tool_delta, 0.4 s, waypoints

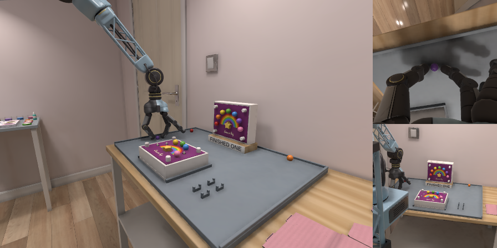R -144 241 844, 2 100 0, 93 -2 36, 27, tips 0 -26 176, 30 124 157, 0 24 178, -30 125 157. Camera 280, 0 22 98, 100 1 0

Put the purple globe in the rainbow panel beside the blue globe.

R501500501500500500488t500506500i500500500m500494500
